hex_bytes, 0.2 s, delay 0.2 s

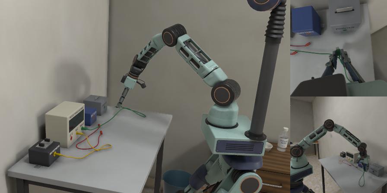R -110 642 1799, -37 93 1, 4 1 100, 15. Base. Camera 727, 2 31 95, 100 -6 0

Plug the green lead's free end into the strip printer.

8A38608CC7EF800831F0E800800800
